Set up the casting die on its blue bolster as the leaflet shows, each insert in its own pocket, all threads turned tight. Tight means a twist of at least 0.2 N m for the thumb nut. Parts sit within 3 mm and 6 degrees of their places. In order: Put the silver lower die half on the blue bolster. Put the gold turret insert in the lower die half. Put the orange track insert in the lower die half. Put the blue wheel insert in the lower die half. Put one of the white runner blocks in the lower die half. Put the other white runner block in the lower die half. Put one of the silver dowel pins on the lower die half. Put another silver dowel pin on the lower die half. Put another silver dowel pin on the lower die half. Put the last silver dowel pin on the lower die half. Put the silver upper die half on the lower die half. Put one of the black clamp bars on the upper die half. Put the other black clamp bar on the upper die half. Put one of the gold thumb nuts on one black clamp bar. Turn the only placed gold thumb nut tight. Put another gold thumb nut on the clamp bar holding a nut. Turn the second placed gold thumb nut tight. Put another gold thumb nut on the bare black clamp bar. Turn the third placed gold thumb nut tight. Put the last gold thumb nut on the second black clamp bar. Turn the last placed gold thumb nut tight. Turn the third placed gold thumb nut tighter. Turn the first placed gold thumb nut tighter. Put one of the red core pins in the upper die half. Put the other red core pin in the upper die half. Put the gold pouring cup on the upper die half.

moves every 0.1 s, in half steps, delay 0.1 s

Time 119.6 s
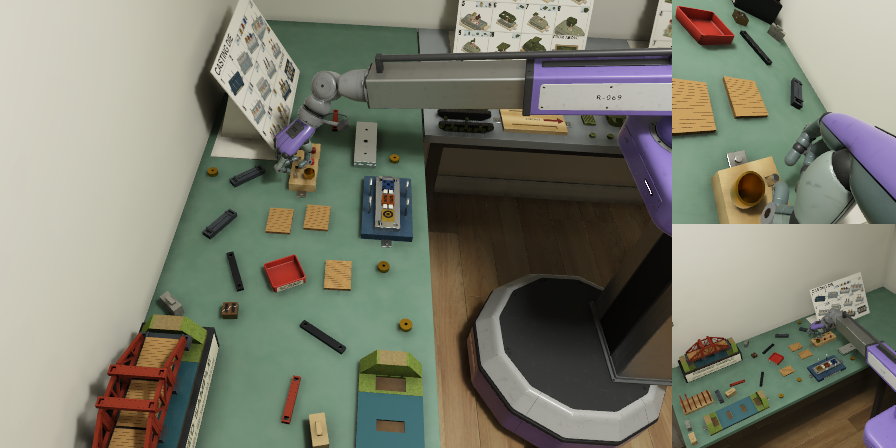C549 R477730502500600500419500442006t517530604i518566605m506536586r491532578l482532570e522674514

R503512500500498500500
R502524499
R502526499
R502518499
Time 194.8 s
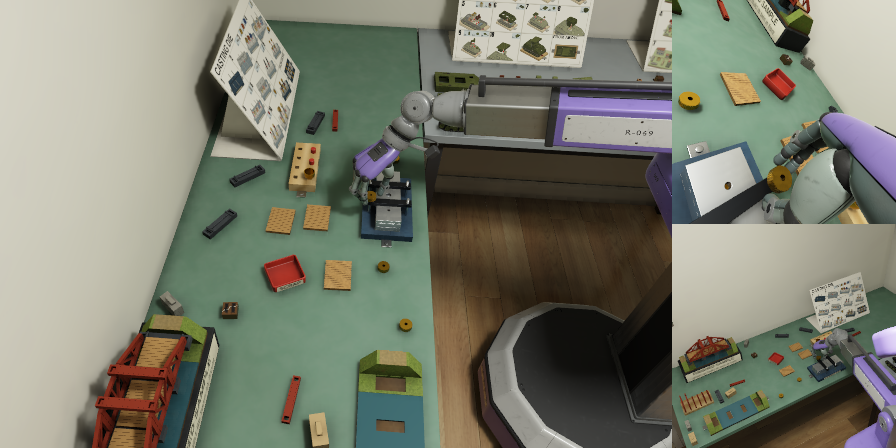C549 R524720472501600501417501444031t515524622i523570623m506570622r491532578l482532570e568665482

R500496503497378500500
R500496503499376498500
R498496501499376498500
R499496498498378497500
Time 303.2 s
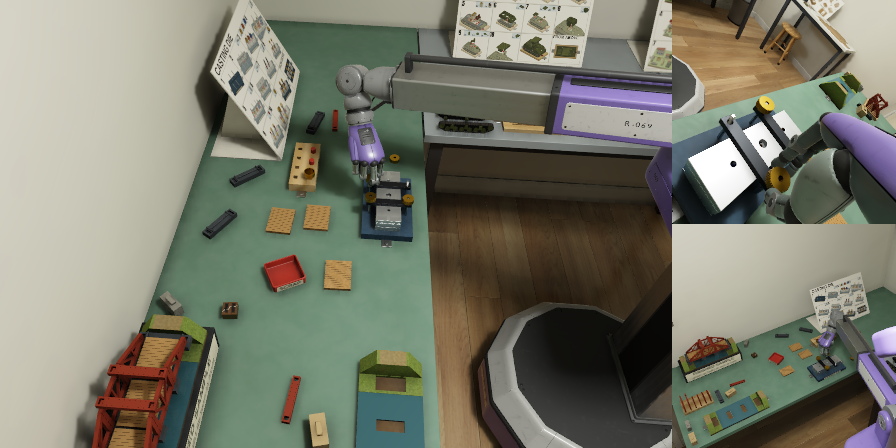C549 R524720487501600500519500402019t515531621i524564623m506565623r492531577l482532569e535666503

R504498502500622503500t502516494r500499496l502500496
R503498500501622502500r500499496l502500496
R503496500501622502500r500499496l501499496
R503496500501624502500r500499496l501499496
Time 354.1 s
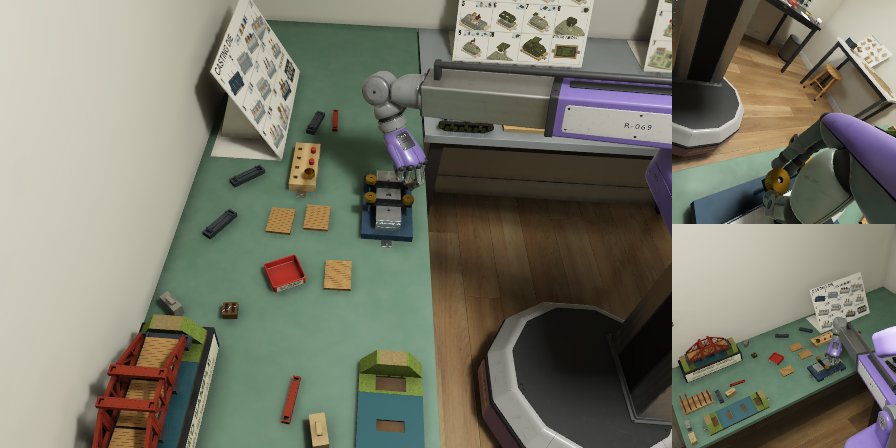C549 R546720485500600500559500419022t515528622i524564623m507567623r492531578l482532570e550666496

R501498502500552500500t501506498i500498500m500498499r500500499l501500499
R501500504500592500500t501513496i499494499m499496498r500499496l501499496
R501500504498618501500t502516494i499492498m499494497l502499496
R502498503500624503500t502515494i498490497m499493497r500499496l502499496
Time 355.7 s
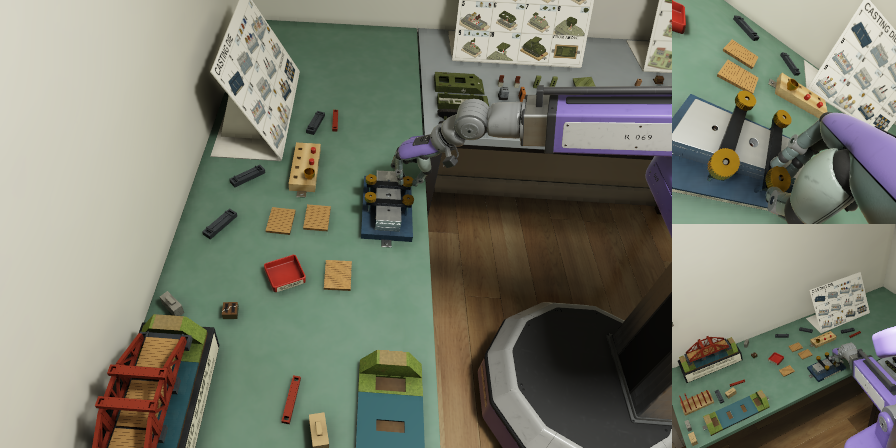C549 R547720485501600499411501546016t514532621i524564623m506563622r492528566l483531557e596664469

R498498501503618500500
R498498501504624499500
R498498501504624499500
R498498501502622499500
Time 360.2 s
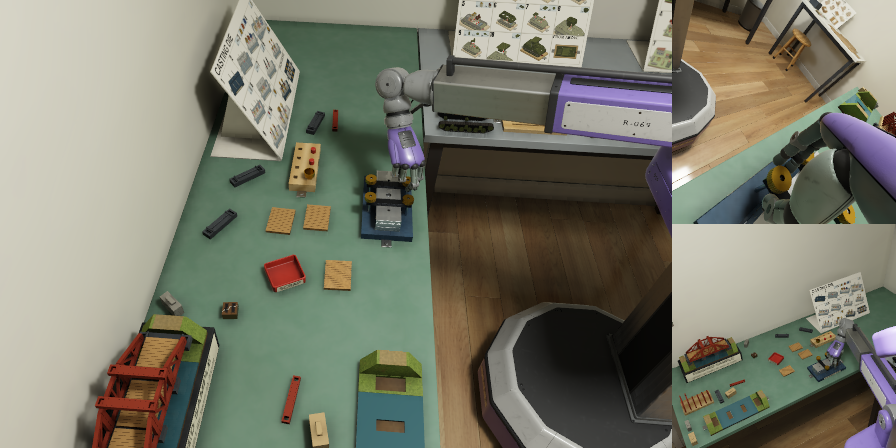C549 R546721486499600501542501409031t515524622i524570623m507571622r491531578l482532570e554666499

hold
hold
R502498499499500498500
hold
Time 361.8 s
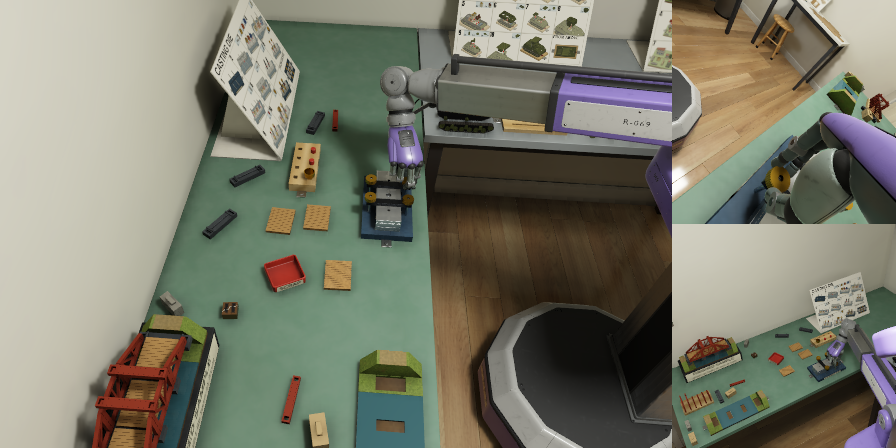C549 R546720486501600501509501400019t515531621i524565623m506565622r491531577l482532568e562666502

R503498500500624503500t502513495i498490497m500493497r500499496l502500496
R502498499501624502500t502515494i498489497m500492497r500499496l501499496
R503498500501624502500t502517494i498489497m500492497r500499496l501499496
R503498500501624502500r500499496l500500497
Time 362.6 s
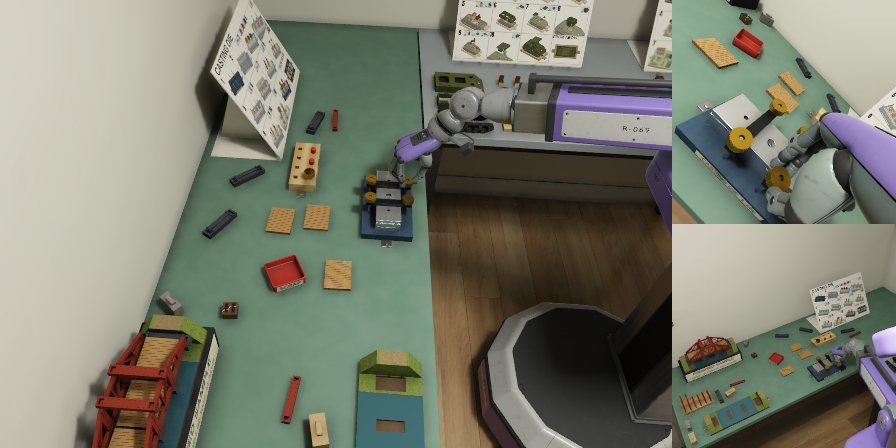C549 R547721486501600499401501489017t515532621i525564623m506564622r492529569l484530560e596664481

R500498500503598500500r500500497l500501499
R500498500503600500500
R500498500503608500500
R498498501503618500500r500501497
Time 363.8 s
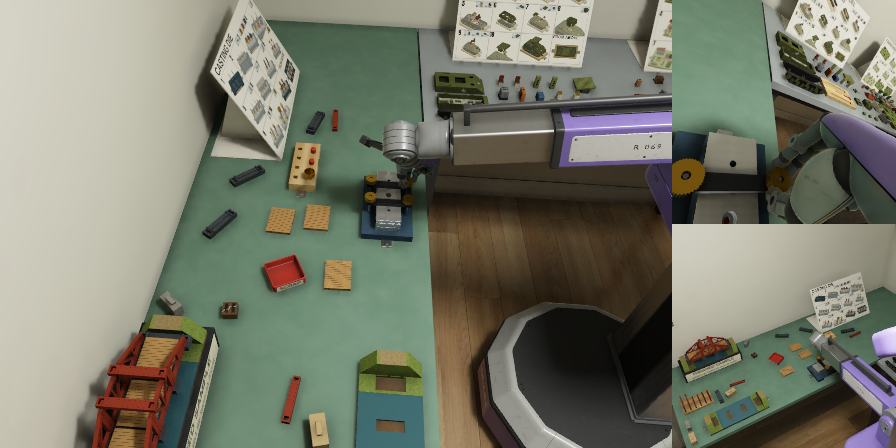C549 R546721485499600500566501575017t514532621i524563623m506564622r492529564l483531557e556665459

R504496505498578497500
R502496503498534497500
hold
Rt505518492
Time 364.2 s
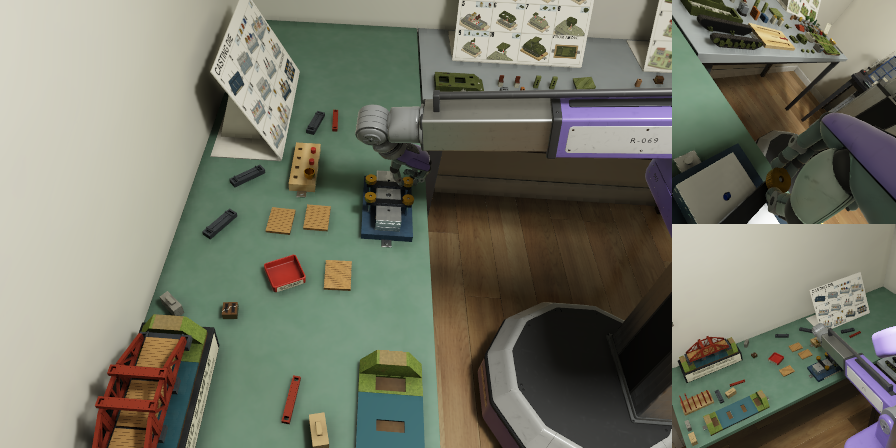C549 R546721486500600500595500530017t514531621i524563623m506564622r492529564l483531557e545666469

hold
R504498502500498500500t502509497i499495499m500496499r500500499
R504498502500494500500t499500500i501500500m500501500r500501500l500501500
R504496502500492500500i500501500r499500500l499500500
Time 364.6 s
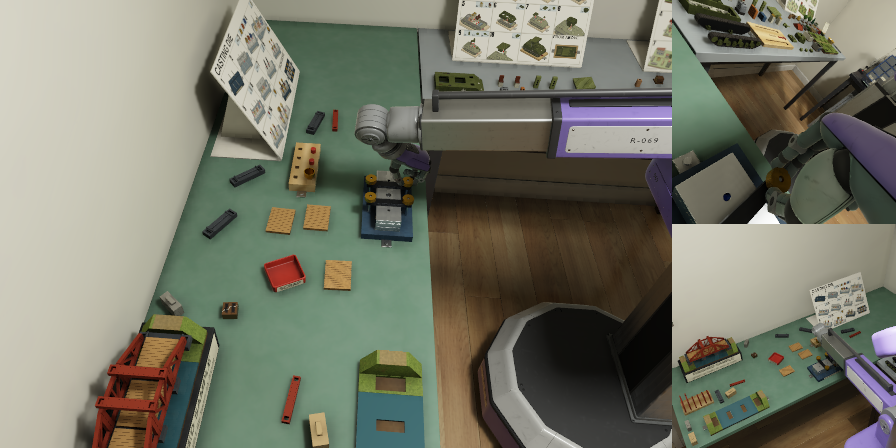C549 R546721486500600500596500530017t514531621i524563623m506564622r492529564l483531557e545666469

R501498502500490500500t499500500i500501500r500500499l500499500
R500498500500466500500i499502500m500501500r500499500l500499500
R499498498500422500500t501500500i500502500m500501500l501500500
R500498497500388500500t500497500i500504500m500504500
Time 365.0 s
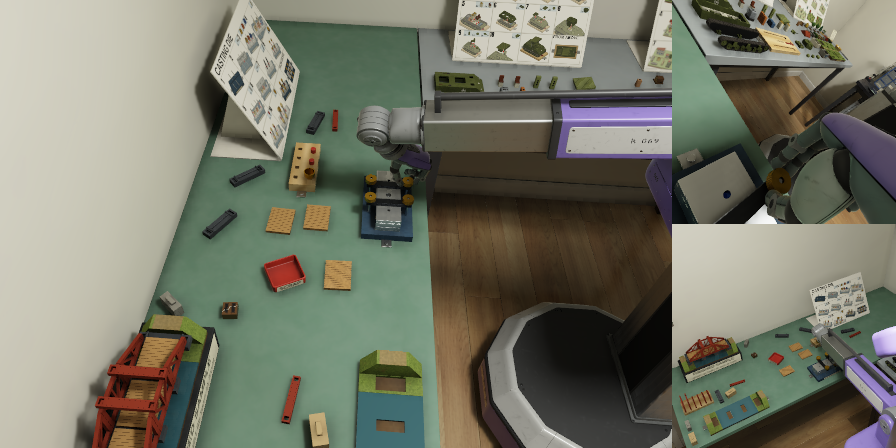C549 R546721486500600500592500540021t514529622i524564623m506566622r492529564l482530556e547666467

R502498499501372502500t500496500
R504498499501370502500l500500501
R504498499501368502500t501498500i500502500r500500503l500500506
R504498499501370502500r499502509l500499507
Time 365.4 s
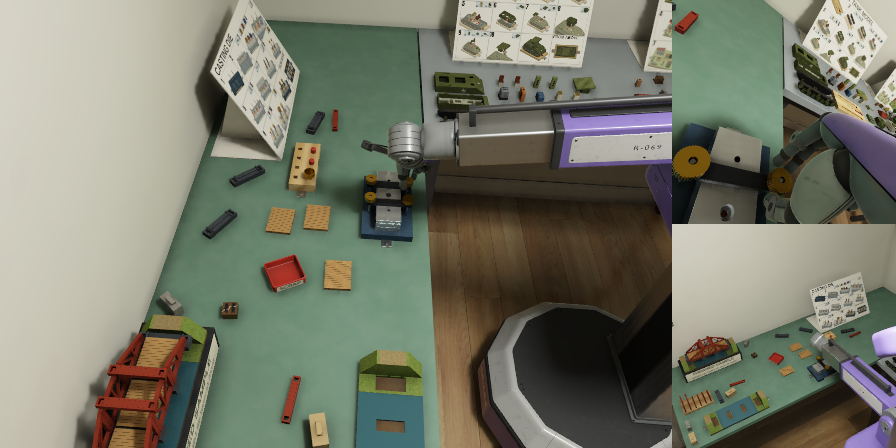C549 R546721486500600499535501593028t514526622i524568623m506569622r492528565l483531556e564665456

R503498500502370503500l500501507
R504498499501372504500i500501500r499501505l500501504
R506498501500378503500r500501503l500501503
R504496502500386503500r500501503l500501502
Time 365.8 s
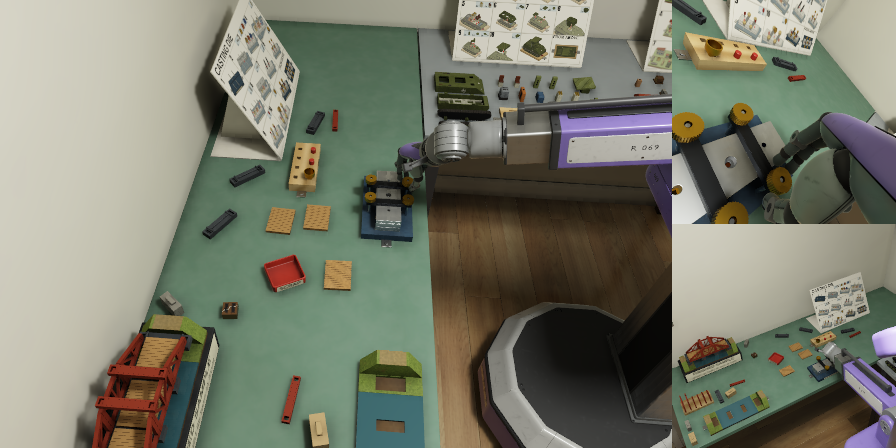C549 R546721485501600499451501587029t515525622i524570623m506570622r491530573l482531564e586665459

R502496503500392503500r500501503l500501502
R501496504500398503500r500501503l500501505
R501498504498398504500
R501498504498396504500l500500504
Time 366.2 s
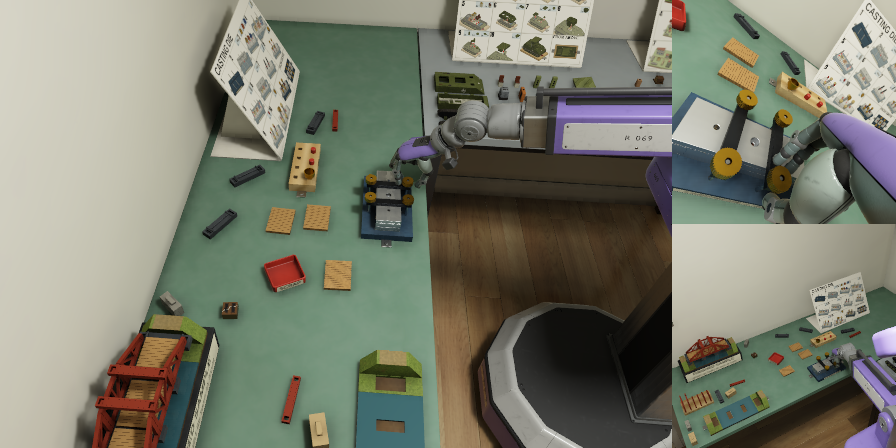C549 R547721485502600501405502531030t515525622i524570623m506570622r491531577l482532567e596664472

R501498504497390502500
R498496504497380502500
R497496502496374501500
R498498501497370500500
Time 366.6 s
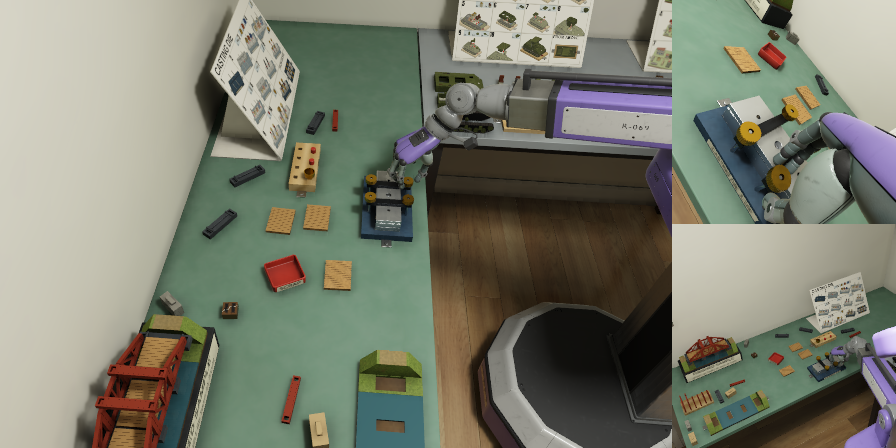C549 R547721486501600501409501460030t515525622i524570623m506570622r492532578l482532570e592665489

R498498501497368500500
R499498498497370500500
R499498498496384498500
R499498498498428497500
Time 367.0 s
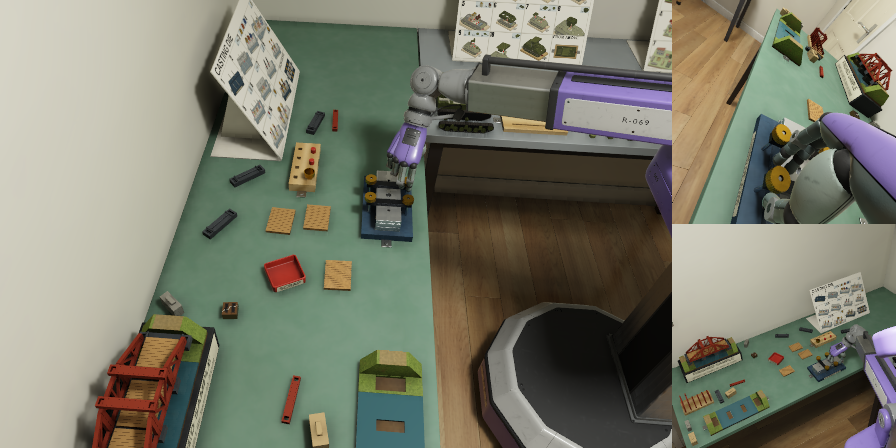C549 R546721486499600501462501407030t515525622i524570623m506570622r492532578l482532570e573665501

hold
R502498499499494498500
R502498499
Ri500501500
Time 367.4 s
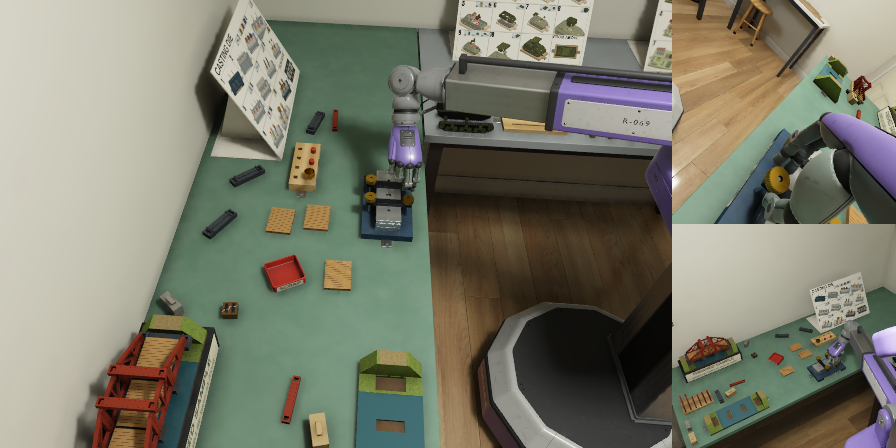C549 R546721485500600500504500400030t515525622i524570623m506570622r492532578l482532570e564666502

R502498499500504500500t500503500i500498500m500497500
R502498499500506500500t500504500i500494500m500496500
R502498499499510498500i500491500
R501498502499510498500t500499500i500497500m500496500
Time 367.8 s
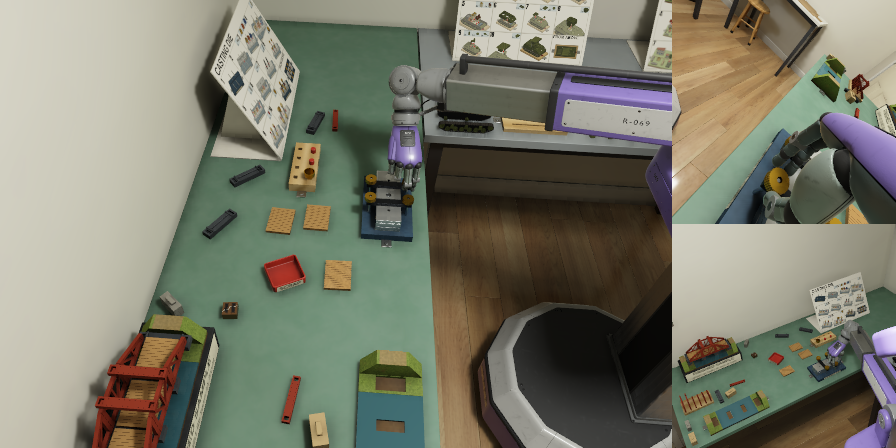C549 R546721485500600500501500400024t515527622i524567623m506567622r492532578l482532570e564666502

R501498502500510500500i500496500m500496501
R503498500500512500500
R503498500500538500500t501510498i499495499m500498499r500499498l500500499
R502500503500574500500t503524492i498489497m500491495r500499496l501500497
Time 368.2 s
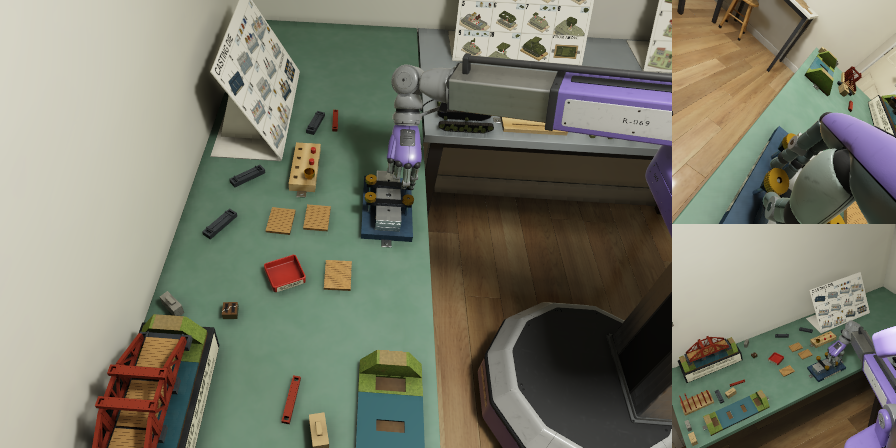C549 R546720485501600500493500400022t515526622i524563623m506563623r492532578l482532570e566666502

R502500503501598502500t505535484i497482494m499485491l502499496
R503498500501606502500i497481494m499484492r500499496l502499496
R503498500501610502500t505533484i496480493m499482491r500499496l502499496
R503498500501612502500m499483492r500499496l501499496
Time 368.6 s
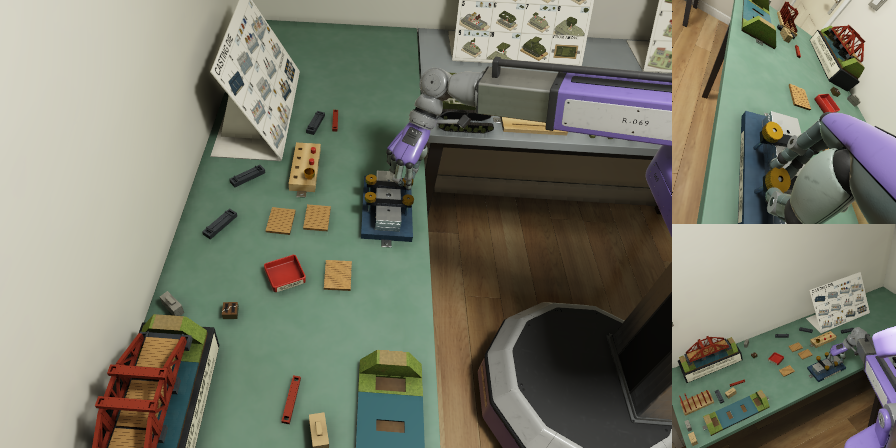C549 R546721486501600500434500425016t514531621i525561623m506563622r492530575l483531566e581665499

R500498500501610502500t506531485i495482494r500499496l501499496
R500498500501610502500t506529487i496484495m499486494r500499496l501499496
R498498501501606502500t506525489i497486496r500499496
R500498500503600500500t505522491i498487496m501490496r500499496l500500498
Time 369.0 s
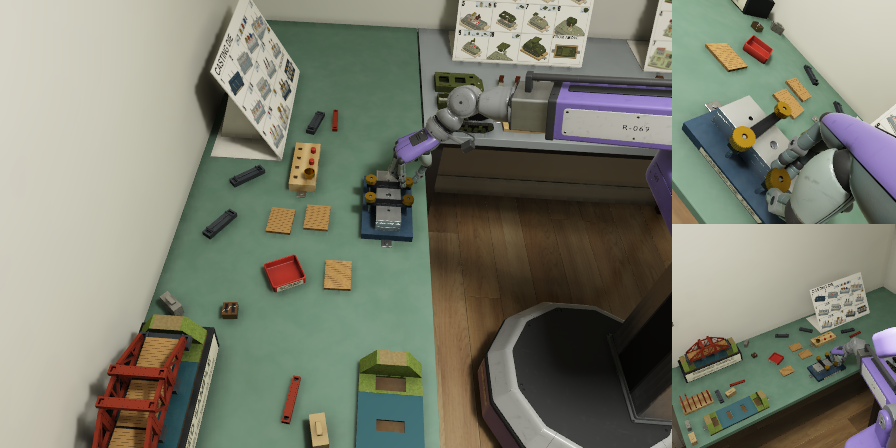C549 R546721486501600499400501490016t514531621i523562623m505563622r492529570l484530561e594665485

R500498500503596500500t504519493i498489497m500492497r500499496
R502498499503594500500t503516494i498490497m499493497r500499496l500501499
R500498500503594500500t502515495m499492497r500500496l500501499
R500498500503594500500
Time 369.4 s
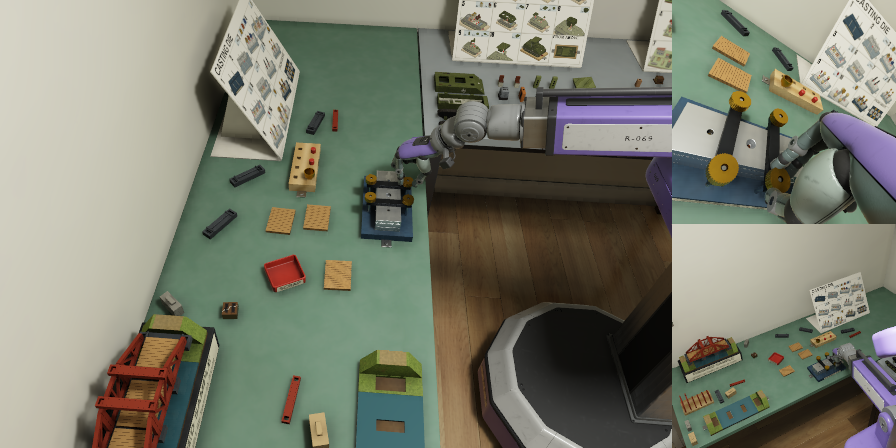C549 R546721486501600499411501546017t515531621i524562623m506563622r492528567l483530558e596664470

R500498500502596499500t504522491i498486496m500488495l500501499
R501498502503596498500t505527488i497484495m500486494r500501498
R501498502503596498500t506529487i497483495m500485493r500501498
R500498500503594498500
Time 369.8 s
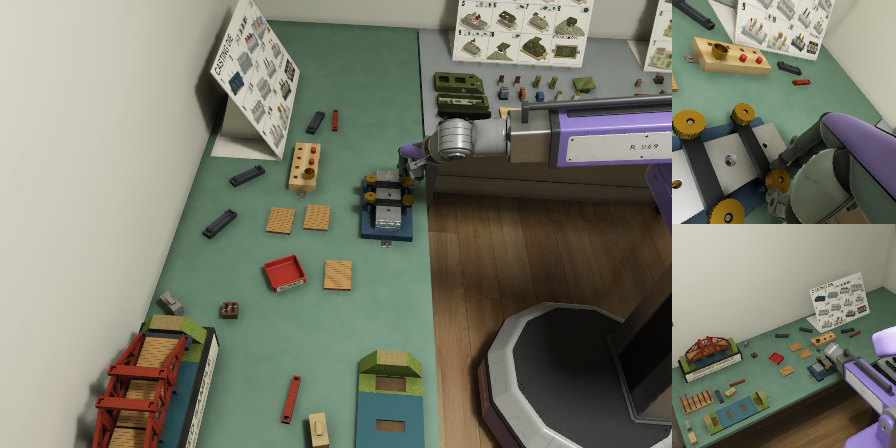C549 R546721486499600499463501593016t513530621i524561622m506563622r492529565l483531556e586664459

R500498500500596497500
R500498500500594497500t506527488i498485495m499486494
R503498500500594497500t507524490i498488496m499489495r499500498
R503498500500594497500t508519493i498491497m500492497
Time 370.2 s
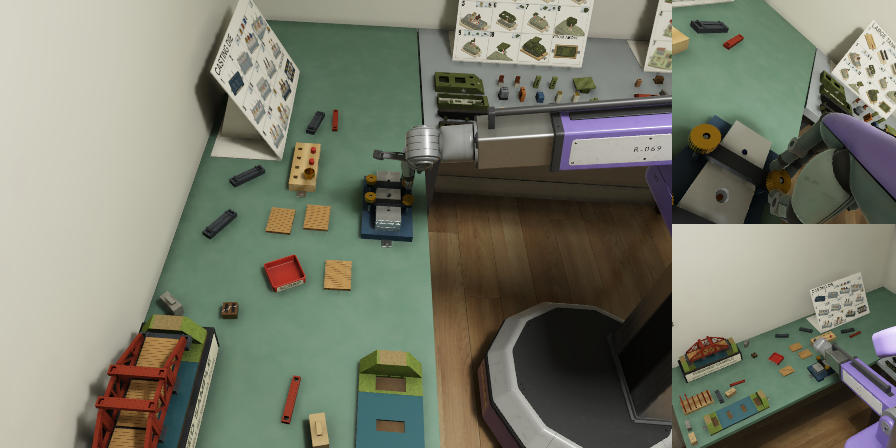C549 R546721486499600500526500597015t511531621i525560622m506563622r492529564l483531556e570665455

R503498500499596498500t509516495i497492498m500491497
R504498502499596498500t510516495r500500499
R506498501499588498500m499490496
R504498499498574497500t511515495i497492498m500493497
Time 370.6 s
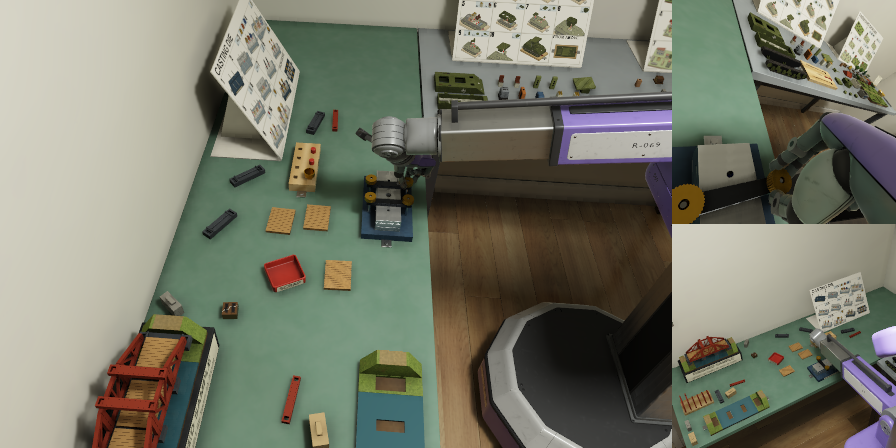C549 R546721486499600500573500568016t510531621i525560622m506564623r492529564l483531556e553666460

R504496499499550498500t511511496i498496499m500496498
Rt511510497i498497499
R503498498i498495499m500494498
Rt511516495i498491498m499493498l501500501
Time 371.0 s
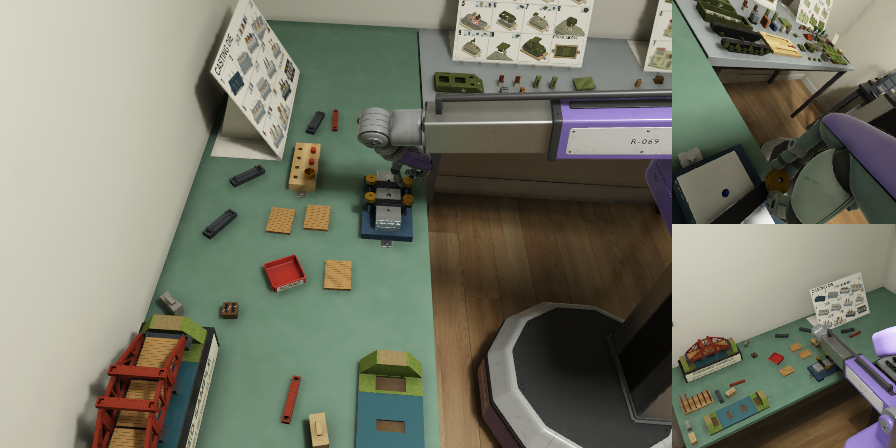C549 R546721486500600500593500538018t512530621i524562623m506563622r492529564l483531556e546666467

R501498502t510522492i497487497m499491497
Rt507515495i498492498m500494498
R501498502498496501500t502503499i500498499m501499499r500500499l500500501
R501498502498492501500t500499500i500501500m501501500r500500499l499500500
R501498502500490500500i500501500m500502500r500500499l499500500
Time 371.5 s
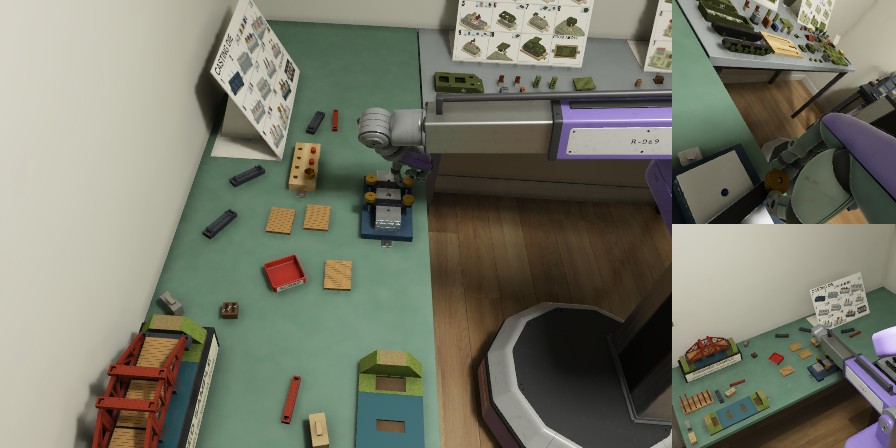C549 R547721486500600500592500540018t512529621i524562623m506562622r492529564l483531556e547666467

R500498500500482500500t501499500i500502500r499500500l501500500
R500500500500450500500t501499500m500502500r500500501l501500500
R500498500500420500500t501496500i500504500m500504500
R502498499500402500500t501496500i500507500m500506500r500500504l500501504
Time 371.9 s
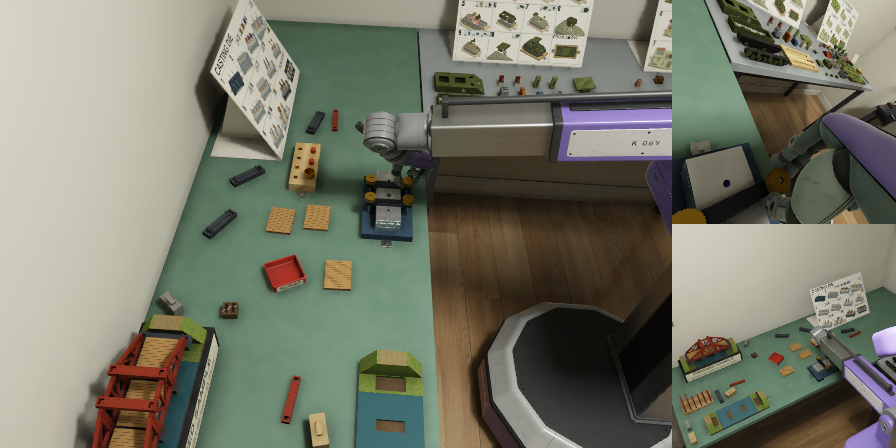C549 R546721486500600500580500560022t512527622i524564623m506565622r492529564l482531556e549666464

R502498499500400500500t502498500r500499506l500500506
R502498499501398502500r499501509l500500510
R502498499501398502500t502500500l500499508
R503498500500398503500i499500500l500501507
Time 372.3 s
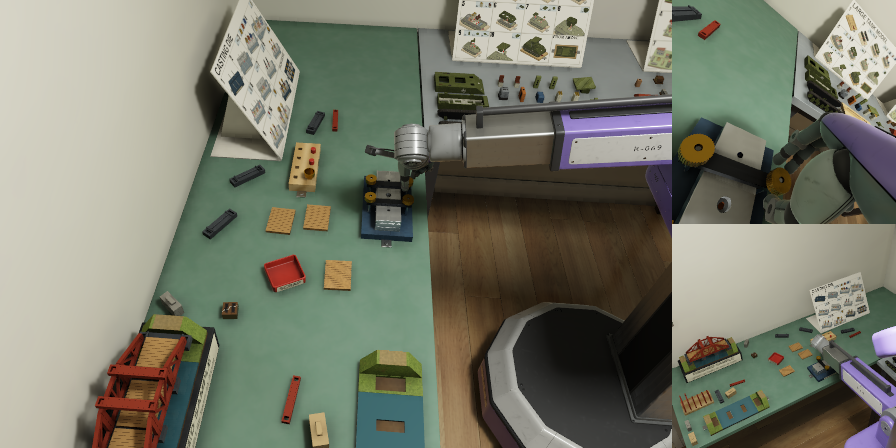C549 R546721486501600500526500597031t514525622i524571623m506570622r492529572l482531564e564665455

R502498503500410503500r500501503l500502505
R502498503500444503500r500501503
R501498502501478502500r500501502
Rr500501501
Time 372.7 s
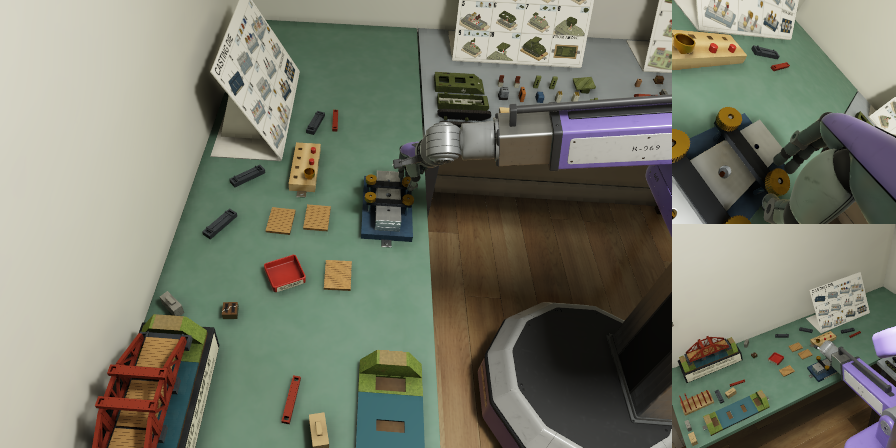C549 R546720486501600500476501597031t515524622i523571623m506571622r491531577l482532569e580665456

Rl500500501
Rl500500501
Rt500503500i500496500m500497500l500500501
Rt500507500i500493500m500494500
Rt500510500i500490499m500490500
Ri500495500m500496501
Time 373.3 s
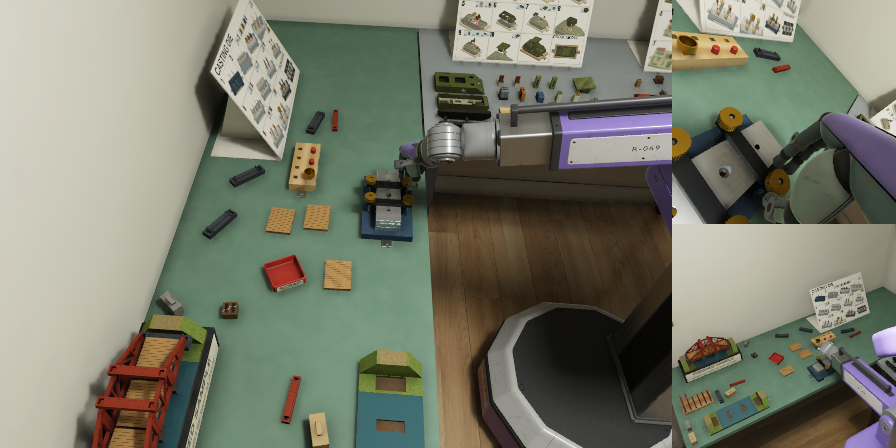C549 R546720486500600500476500597026t515527622i523567623m506568622r491531578l482532570e580665456

Rt500498500i500496499m500496500
Rt501509497m500496498r500500499
Rt503523491i499491498m499489495r500499496l501499497
R503500500t505536483i498485495m499484492
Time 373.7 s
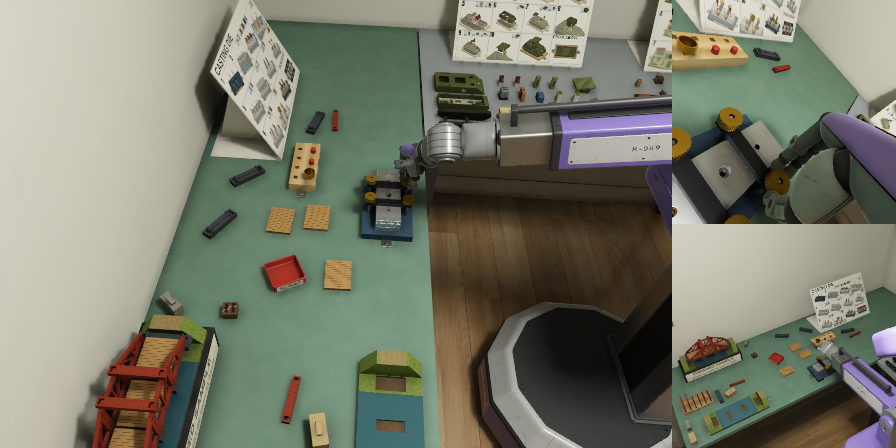C549 R546720486500600500476500597019t515528622i524562622m506563623r491531578l482532570e580665456

Rt505536482i497484495m499483492r500499496l502499496
Ri497484494m499482491r500499496l502500496
R502498503500522500500t504535482i497484495r500499496l502500496
R502500503498554501500r500499496l501499496
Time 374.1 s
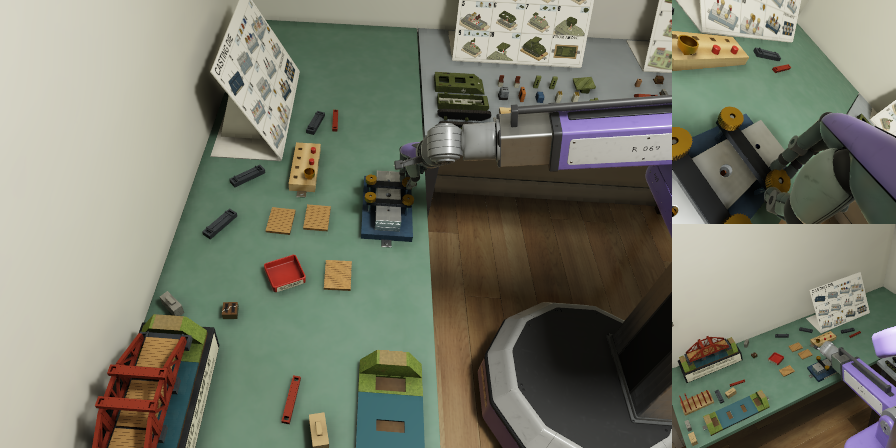C549 R546721486500600500476500597016t515531622i523561622m506563622r492530574l483531565e581665456

R502500503498576501500t504534483r500499496l501499496
R502500503500586500500t506533484i497486495m500483492r500499496l500499496
R504500505502586499500t508531485r500499496
R505500504499586498500t512530486i497488496r500499496l500500498
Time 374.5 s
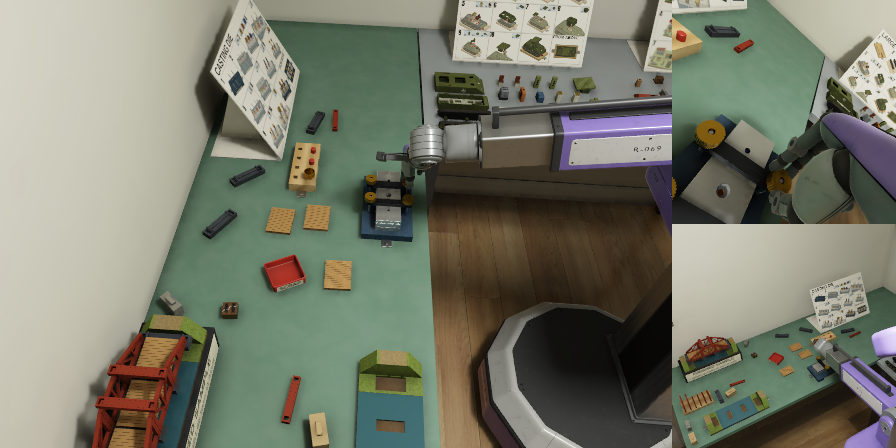C549 R546721486499600500518501598014t509532621i524559622m506563622r492529570l484530560e569665455

R507498502499586498500t515530486i497490497r500500496l500501498
R508498501499588498500t518529487i497491497r500500496
R508498501499588498500t520529487i497492497
R504498502499586498500t521527488i498489497m498484493r500500497
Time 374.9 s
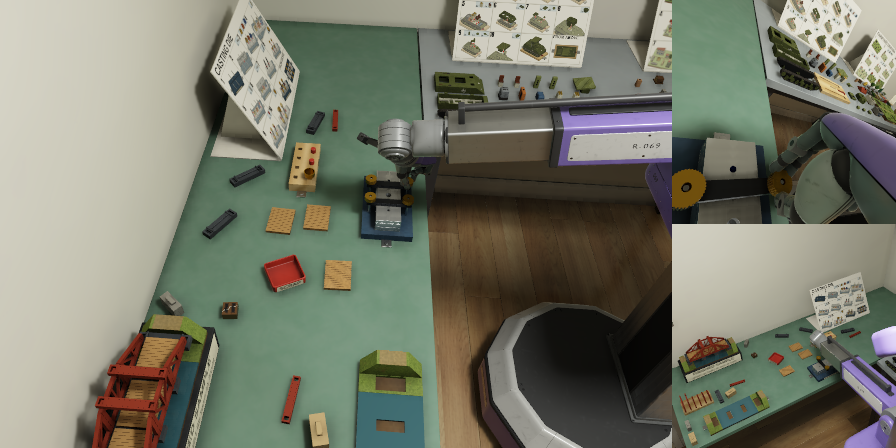C549 R546721486499600500568500573013t504533620i524559622m507563622r492529566l483531557e555666460

R500498503499564498500m498486494
Rt522525489i497486496m499491496
Rt512519493i497490497m500493497
Rt511515495i498493498m500495498
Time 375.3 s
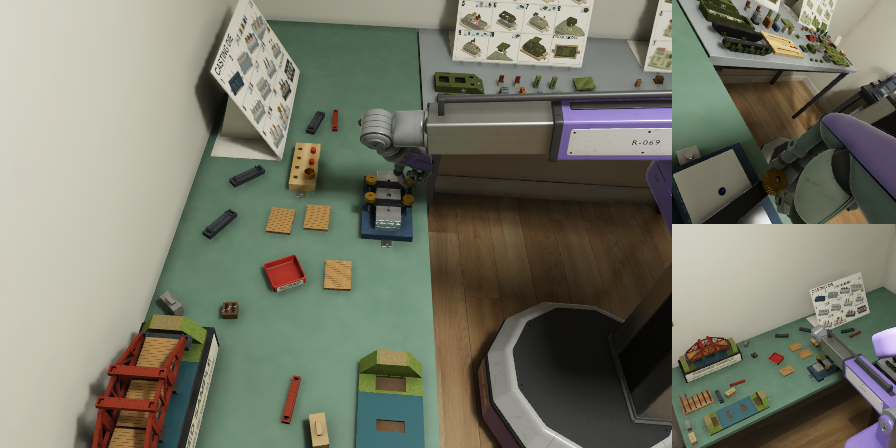C549 R547721485500600500592500539010t505535620i525561623m505558621r492528564l483531556e547666466

Rt511512496i498494498m500497498
Rt512511497m500497499
Rt511504499i499499500m500502500r500500503l501499504
Rt509494501i500506500m500509501r499501509l500501509
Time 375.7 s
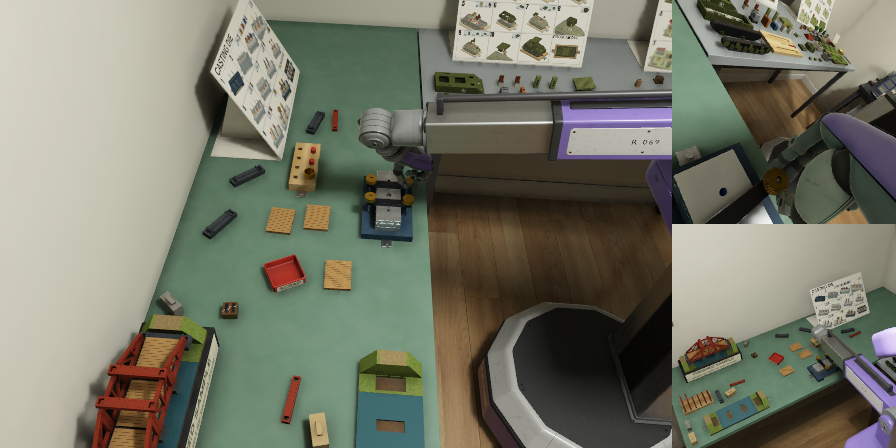C549 R547721485500600500592500539011t504535620i523562622m506560622r492528564l483531556e547666467

Rt508488502i500510500m500513501r499501508l500500511
Rt509488502i500511500m501511501l499502510
R502498503500502500500t508491501i500507500r500501503
Rt504496500i500502500m500502500r500501503l500502505
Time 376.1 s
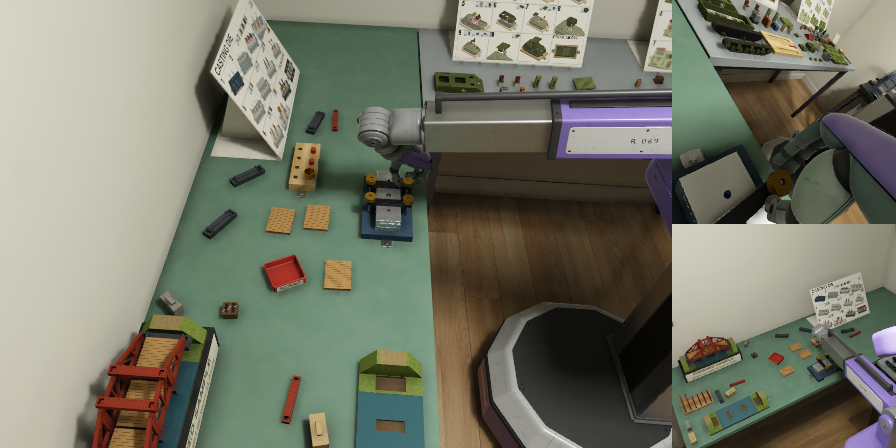C549 R546721486500600500592500538034t512523622i523573623m506572623r491530574l482531567e546666468

Rt502500500r500501503l500501502
R501492502t499501500r500501502l500500502
R500478500500496500500
R498468501500484500500
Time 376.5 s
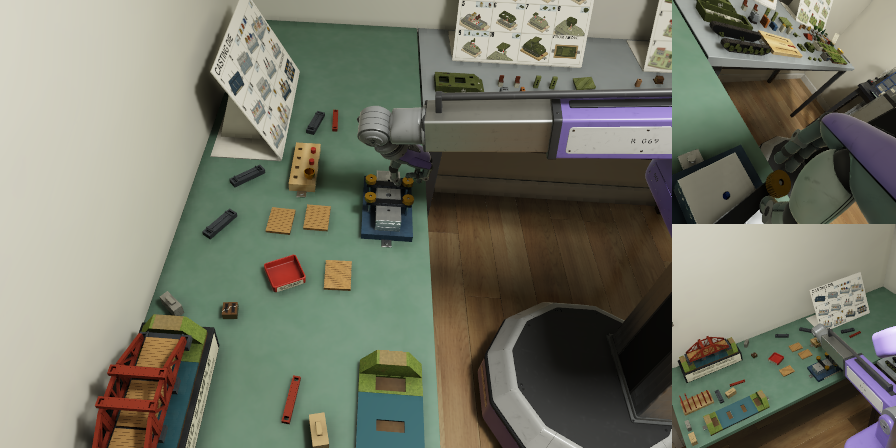C549 R546720486500600500593500538037t516522622i523573623m506573623r491531578l481532570e546666468

R493472500500460500500
R488482501498434501500
R486490501500412503500
R483494500501398502500
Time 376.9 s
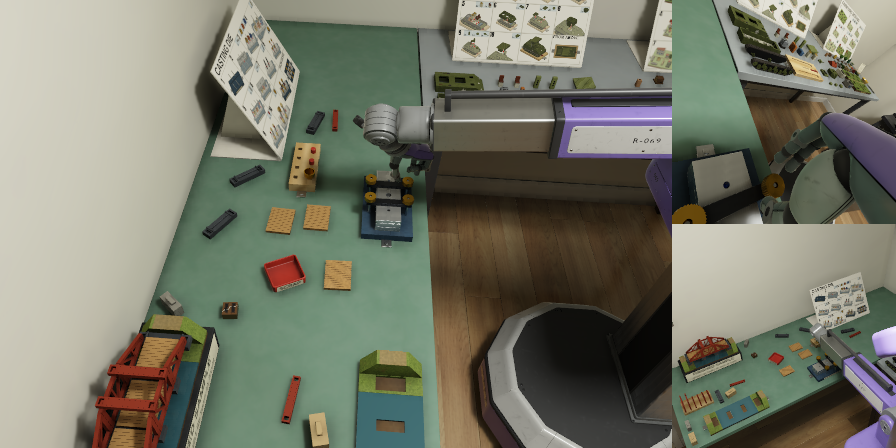C549 R544715486500600499576501565037t515522622i523573623m506573623r492531578l481532570e549661463

R480496500501390502500
R480496500501388502500
R480496500501386502500
R481496501501386502500
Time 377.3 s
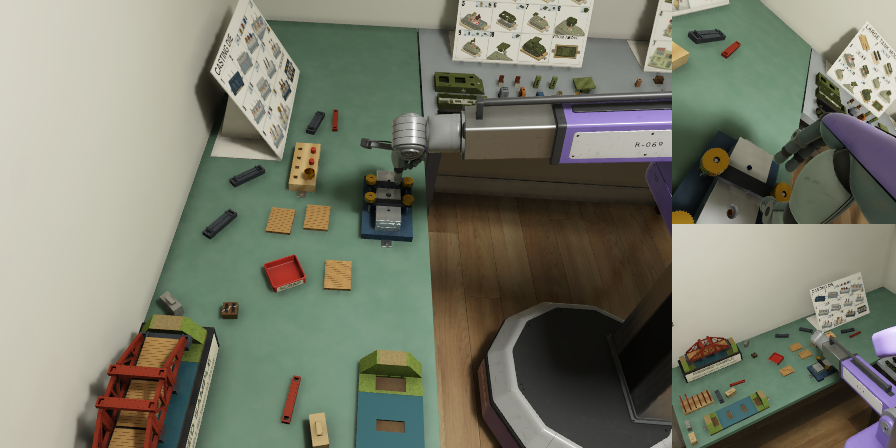C549 R541715486500600499523501597037t515522622i523573623m506573623r492531578l481532570e563660456

R481498501501386504500
R480498500501388504500
R481498501500388503500
R480498503500388503500
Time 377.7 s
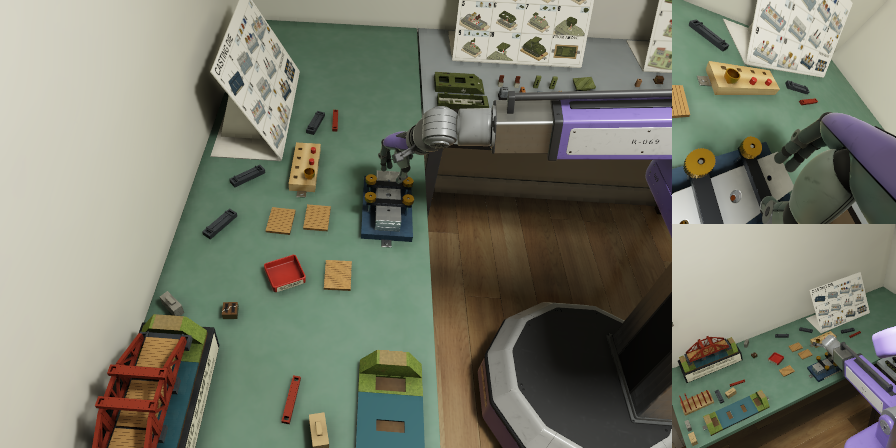C549 R537715486501600500449501586037t515522622i523573623m506573623r492531578l481532570e578660460

R480498503498390504500
R480496503498390504500
R478496504498392504500
R478498504498388504500
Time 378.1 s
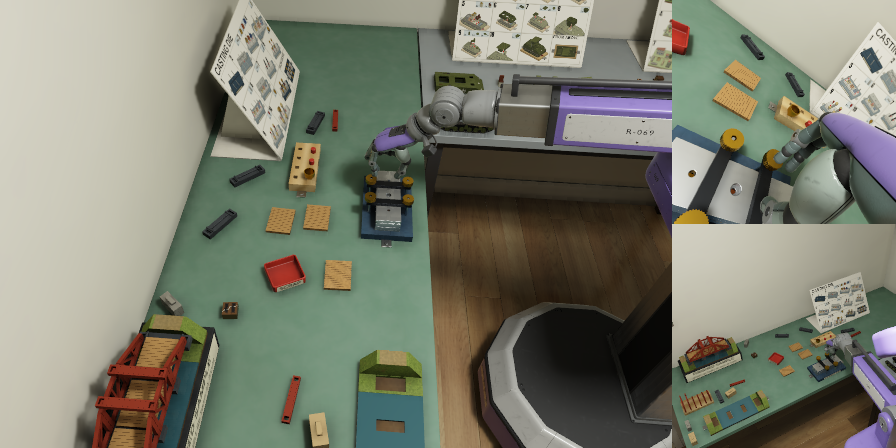C549 R532715486502600500402502520037t515522622i523573623m506573623r492531578l481532570e583660474

R478500504498388504500
R477500502497388502500
R477500502497390502500
R478502501496394501500
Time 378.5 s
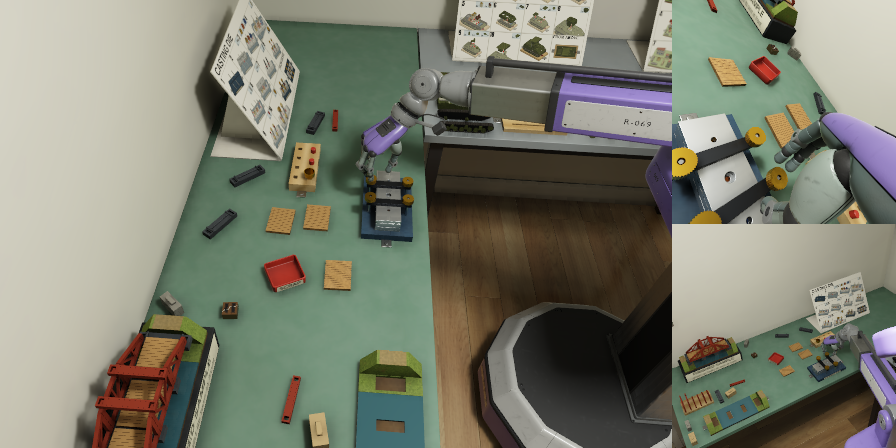C549 R528715487500600501415501448037t515522622i523573623m506573623r492531578l481532570e574661492

R484506502497410500500
R487510502497428500500
R493522500497458500500
R497528500
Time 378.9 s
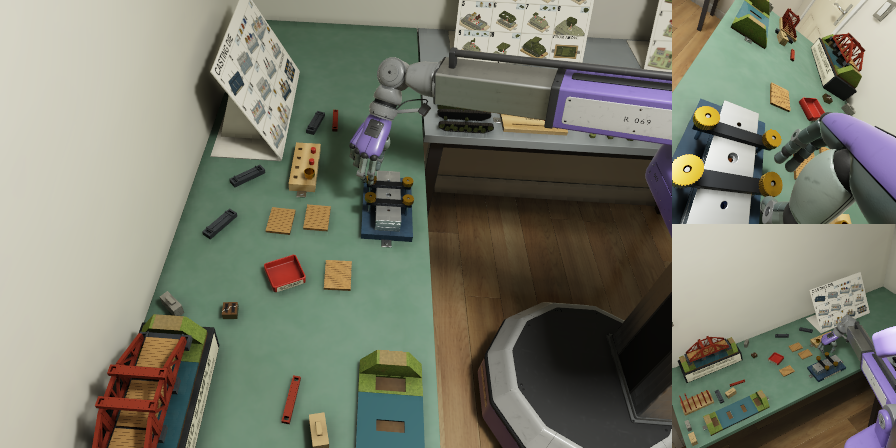C549 R524717487499600500456500410037t515522622i523573623m506573623r492531578l481532570e558662502

R502522499
R501508502500500500500
hold
hold
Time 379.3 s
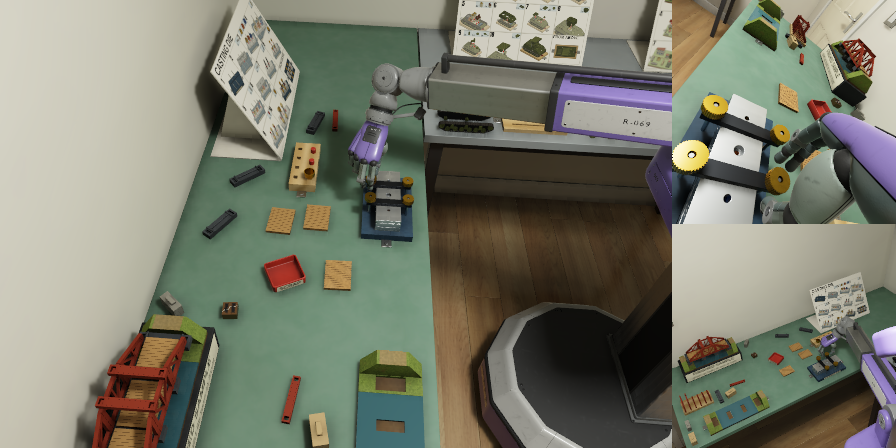C549 R524721487500600500459500409037t515522622i523573623m506573623r492531578l481532570e555666504

Ri500501500
R502496499500504500500t500504500i500497500m500497500
R502496499500508500500t500507500i500494500m500493500
R502496499500510500500t500510500i500491500m500490500
R500498500500510500500t500501500i500495500m500498500
